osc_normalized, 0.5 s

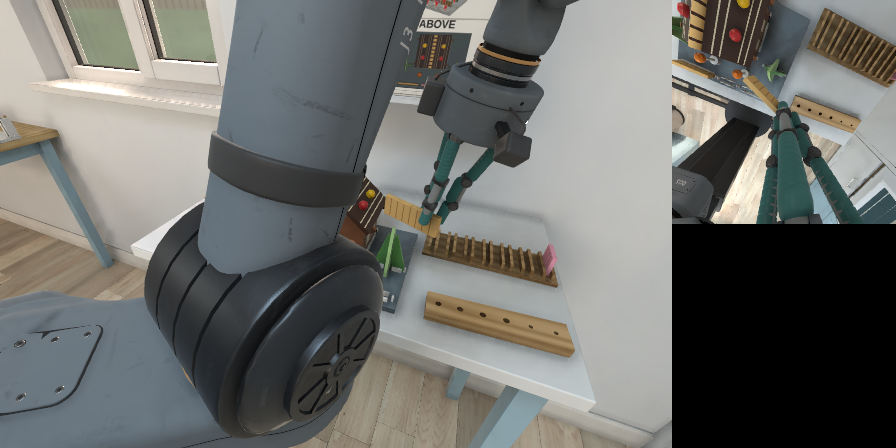R 468 -203 1003, 9 18 -98, 91 -42 1, 15. Base. Camera 48 -207 1248, 77 29 -56, 36 -93 1

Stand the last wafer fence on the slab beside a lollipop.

[-0.177, 0.287, -0.487, -0.004, 0.003, 0.531, 0.83, 0.000, 0.000, 0.000]
